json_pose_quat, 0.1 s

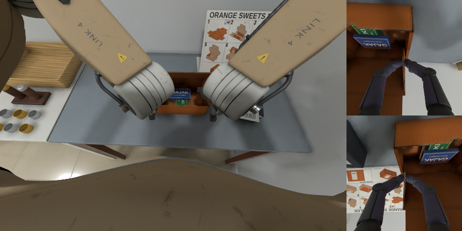R 401 -121 940, 69 0 -73, 7 100 6, 0, tips 0 -6 146, 0 8 146. L 399 84 939, 68 1 -73, -8 100 -6, 0, tips 0 6 146, 0 -8 146. Base. Head 3 63. Camera 84 3 1338, 45 2 -89, 4 -100 0
{"right": {"position": [0.401, -0.121, 0.940], "rotation": [0.368, 0.045, 0.929, 0.016], "gripper": 0.000, "thumb": [0.000, -0.006, 0.146], "index": [0.000, 0.008, 0.146]}, "left": {"position": [0.399, 0.084, 0.939], "rotation": [0.368, -0.048, 0.929, -0.012], "gripper": 0.000, "thumb": [0.000, 0.006, 0.146], "index": [0.000, -0.008, 0.146]}, "base": [0.000, 0.000, 0.000], "head": [0.044, 1.103]}

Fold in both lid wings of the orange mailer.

{"right": {"position": [0.401, -0.121, 0.937], "rotation": [0.376, 0.043, 0.926, 0.014], "thumb": [0.000, 0.004, 0.140], "index": [0.000, -0.006, 0.139]}, "left": {"position": [0.399, 0.084, 0.937], "rotation": [0.373, -0.045, 0.927, -0.011], "thumb": [0.000, -0.004, 0.140], "index": [0.000, 0.006, 0.139]}}
